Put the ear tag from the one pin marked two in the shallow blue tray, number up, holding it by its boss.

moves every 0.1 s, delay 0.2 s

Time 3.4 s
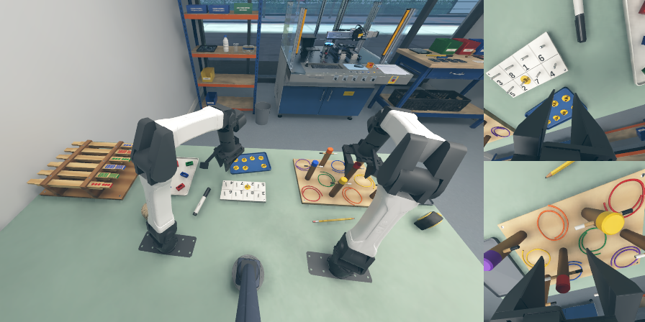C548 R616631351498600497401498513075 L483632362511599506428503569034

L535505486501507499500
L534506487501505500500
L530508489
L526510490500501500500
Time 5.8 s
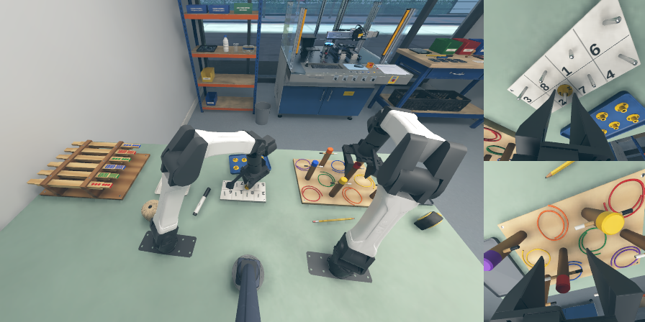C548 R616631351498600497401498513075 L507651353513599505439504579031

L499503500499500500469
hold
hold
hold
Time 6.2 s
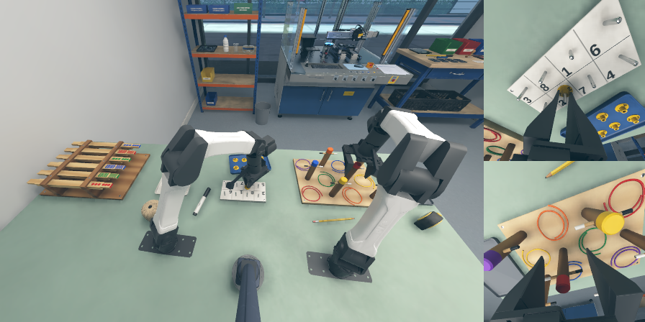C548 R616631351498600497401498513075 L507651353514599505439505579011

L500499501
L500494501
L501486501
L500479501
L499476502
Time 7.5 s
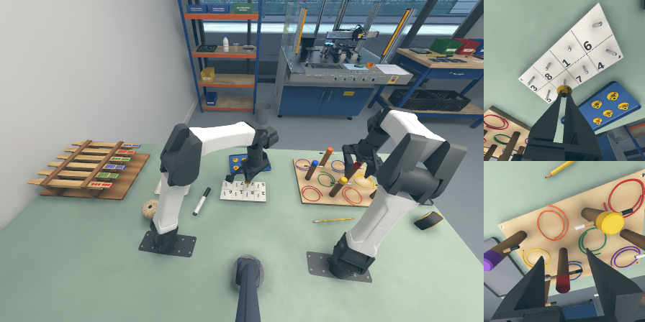C548 R616631351498600497401498513075 L507641353513599504439505579011

L508501538500494501500
L510502545500492501500
L511502547500492501500
L512504548502493498500
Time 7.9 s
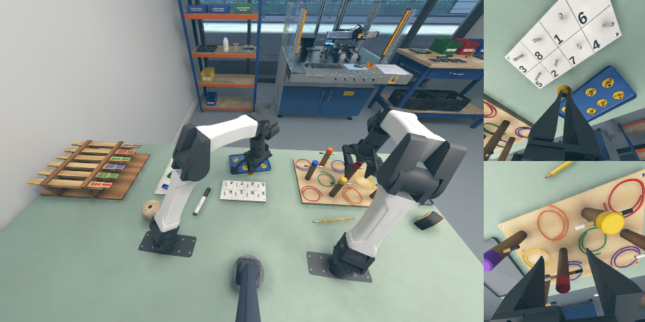C548 R616631351498600497401498513075 L511640366513599506434504575011

L510508545505494496500
L505515534504496497500
L503522523
L499525511498499502500
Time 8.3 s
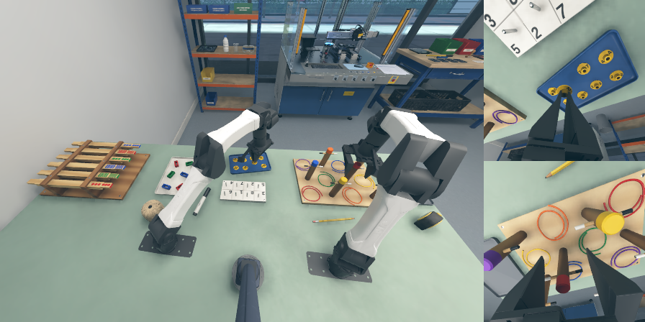C548 R616631351498600497401498513075 L517641385518597514428503569011

L498522504497499503500
L496514498
hold
L498502500
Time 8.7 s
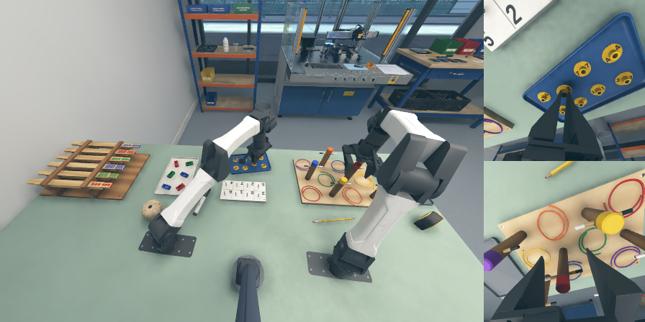C548 R616631351498600497401498513075 L517649389517598513427503568011

L501495503501500499500
hold
hold
L498510501
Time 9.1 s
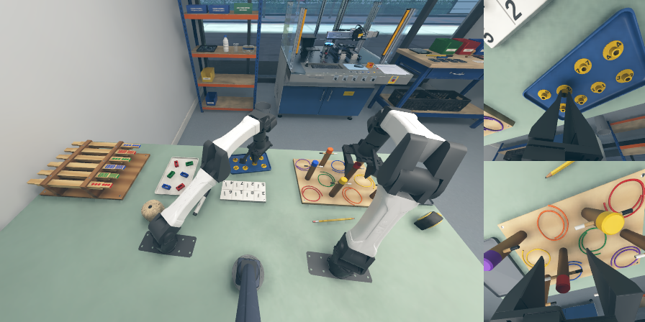C548 R616631351498600497401498513075 L517649389517598513427503568011

L499515502498500500500
L499517501498501501500
L499510501498501501500
L499503502
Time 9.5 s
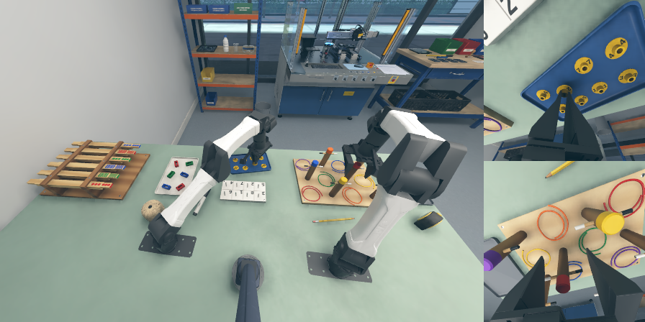C548 R616631351498600497401498513075 L517652389516598511427504568011

hold
hold
L499503500500500501519
hold
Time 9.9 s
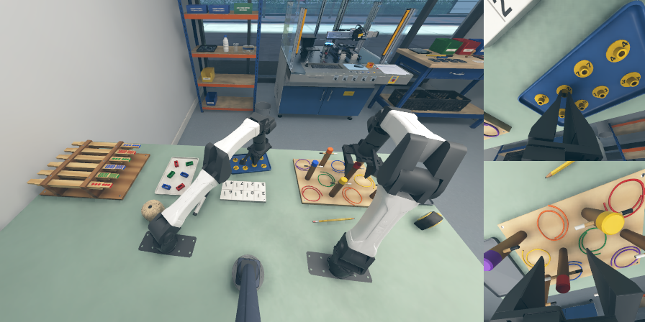C548 R616631351498600497401498513075 L517653390516598511427504569011

hold
hold
L499499500500500500500
L500492501501500498500
L500481500503500497500
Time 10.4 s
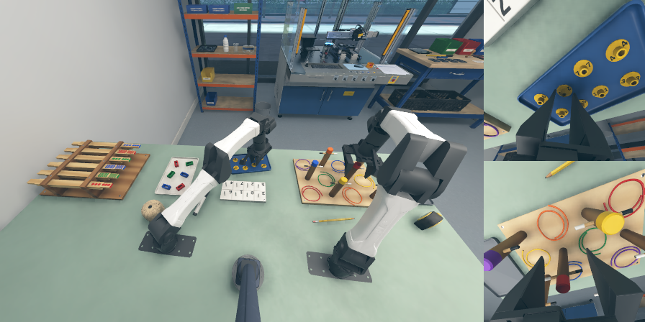C548 R616631351498600497401498513075 L517654390516598511427504569030

L500468501505500496500
L501459503507500494500
L503459504507500494500
L501467501505500496500
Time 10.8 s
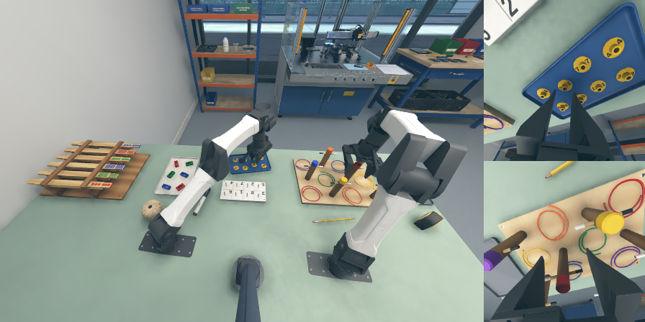C548 R616631351498600497401498513075 L516648389517598513427504569030

L499476501503500497500
L498487499501500498500
L500493499501500499500
hold
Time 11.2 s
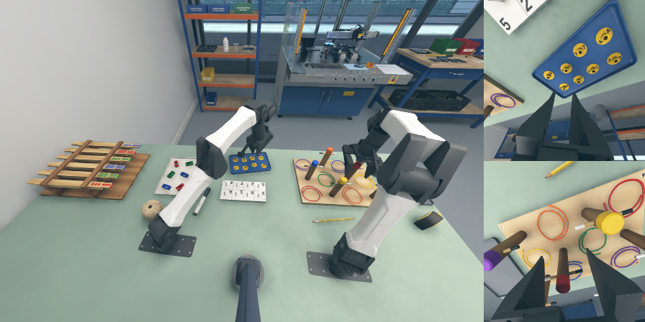C548 R616631351498600497401498513075 L517635390524595520428504569030

L499497501
hold
hold
hold
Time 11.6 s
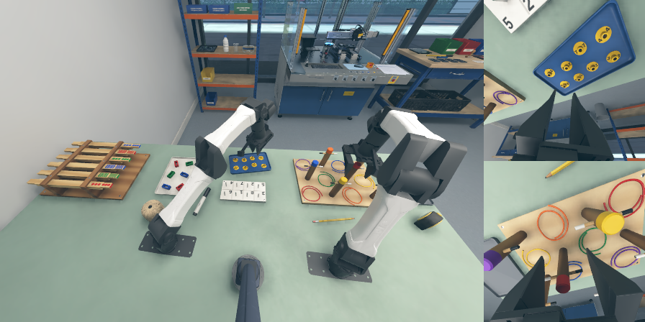C548 R616631351498600497401498513075 L517634390525595520428504569030

hold
hold
hold
hold
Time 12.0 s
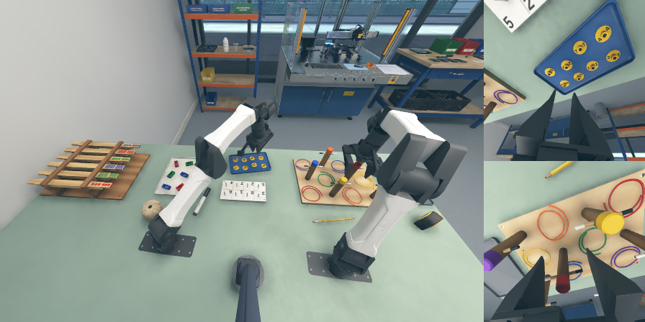C548 R616631351498600497401498513075 L517633390525595521428504569030

hold
hold
hold
hold
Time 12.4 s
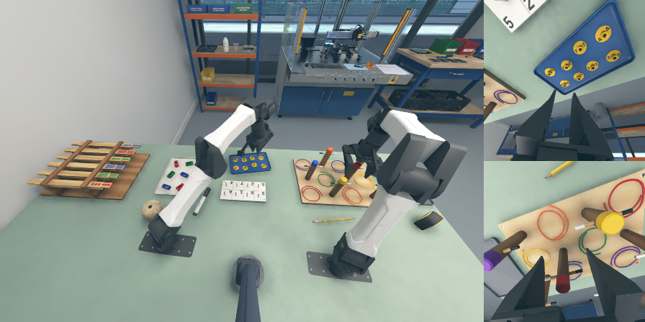C548 R616631351498600497401498513075 L517633390525595521428504569030

done
